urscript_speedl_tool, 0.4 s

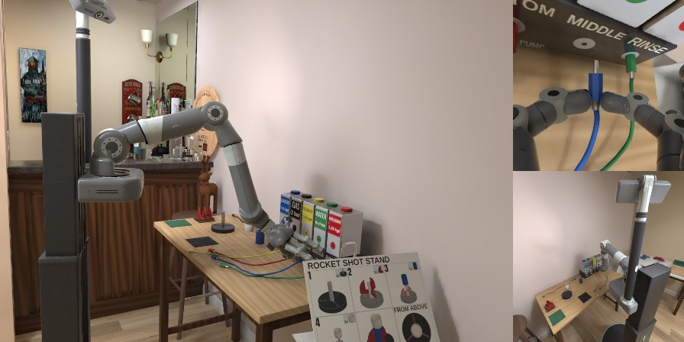R 211 557 1470, 77 64 -5, 37 -50 -78, 8, tips 0 -19 159, 30 94 177, 0 12 160, -30 95 176. Base. Camera 622, 1 15 99, 100 -5 0

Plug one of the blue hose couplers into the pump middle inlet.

speedl(in_tool([-0.014, -0.033, 0.063, 0.03, -0.02, -0.07]), a=5)
rq_move(255)
set_thumb([0.000, 0.003, -0.002])
set_index([0.000, 0.000, 0.000])
set_middle([0.000, 0.000, 0.002])
set_ring([0.000, 0.000, 0.000])
set_base([0.000, 0.000, 0.000])
